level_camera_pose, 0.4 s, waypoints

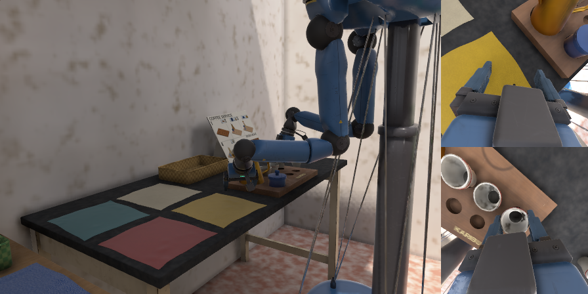R 281 382 1665, -29 95 -6, -19 0 98, 54. L 59 389 1267, -6 74 67, 100 0 9, 94. Base. Camera 1255, -1 18 98, 100 3 0
R570596666471595494481500598054 L515597567494574567600500509094 B500500500

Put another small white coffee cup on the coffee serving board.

R570597666471595494481500598051
